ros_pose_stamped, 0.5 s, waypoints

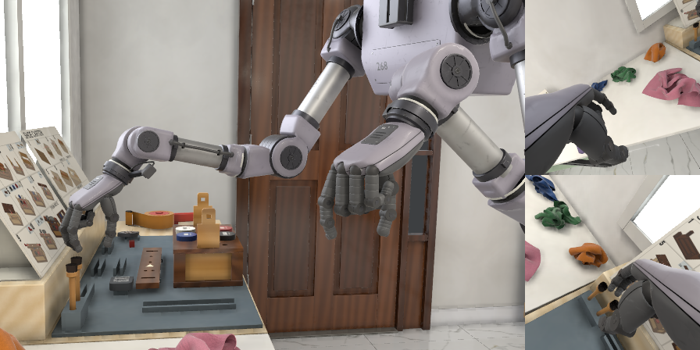R 642 -243 168, 0 0 -100, 98 21 0, 46, tips 15 16 125, 23 77 125, 5 77 125, -11 40 66, -27 38 59. L 379 300 294, 0 0 -100, -100 0 0, 38, tips 15 -10 124, 24 -82 125, 5 -44 74, -11 -40 66, -27 -38 59. Base. Camera 770 857 438, -41 -90 -12, -91 41 2
right_pose: {position: {x: 0.6417, y: -0.2432, z: 0.1682}, orientation: {x: -0.628, y: -0.778, z: 0.000, w: 0.001}}
right_gripper: {position: 0.0458}
right_thumb: {thumb_x: 0.0146, thumb_y: 0.0165, thumb_z: 0.1245}
right_index: {index_x: 0.0232, index_y: 0.0771, index_z: 0.1249}
right_middle: {middle_x: 0.0050, middle_y: 0.0773, middle_z: 0.1253}
right_ring: {ring_x: -0.0113, ring_y: 0.0400, ring_z: 0.0659}
right_little: {little_x: -0.0270, little_y: 0.0376, little_z: 0.0591}
left_pose: {position: {x: 0.3794, y: 0.3002, z: 0.2936}, orientation: {x: -0.706, y: 0.708, z: -0.001, w: 0.002}}
left_gripper: {position: 0.0379}
left_thumb: {thumb_x: 0.0148, thumb_y: -0.0102, thumb_z: 0.1240}
left_index: {index_x: 0.0237, index_y: -0.0824, index_z: 0.1255}
left_middle: {middle_x: 0.0050, middle_y: -0.0437, middle_z: 0.0742}
left_ring: {ring_x: -0.0113, ring_y: -0.0399, ring_z: 0.0659}
left_little: {little_x: -0.0271, little_y: -0.0377, little_z: 0.0595}
base: {forward: 0.0000, left: 0.0000, turn_left: 0.000}

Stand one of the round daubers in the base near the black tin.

right_pose: {position: {x: 0.6827, y: -0.2157, z: 0.1682}, orientation: {x: -0.608, y: -0.794, z: 0.001, w: 0.002}}
right_gripper: {position: 0.0460}
right_thumb: {thumb_x: 0.0149, thumb_y: 0.0164, thumb_z: 0.1245}
right_index: {index_x: 0.0232, index_y: 0.0773, index_z: 0.1249}
right_middle: {middle_x: 0.0050, middle_y: 0.0775, middle_z: 0.1253}
right_ring: {ring_x: -0.0114, ring_y: 0.0400, ring_z: 0.0660}
right_little: {little_x: -0.0271, little_y: 0.0372, little_z: 0.0587}
left_pose: {position: {x: 0.3795, y: 0.3009, z: 0.2940}, orientation: {x: -0.706, y: 0.708, z: -0.001, w: 0.002}}
left_gripper: {position: 0.0388}
left_thumb: {thumb_x: 0.0142, thumb_y: -0.0099, thumb_z: 0.1240}
left_index: {index_x: 0.0241, index_y: -0.0820, index_z: 0.1253}
left_middle: {middle_x: 0.0050, middle_y: -0.0437, middle_z: 0.0743}
left_ring: {ring_x: -0.0115, ring_y: -0.0403, ring_z: 0.0651}
left_little: {little_x: -0.0271, little_y: -0.0379, little_z: 0.0593}
base: {forward: -0.0002, left: -0.0004, turn_left: 0.000}
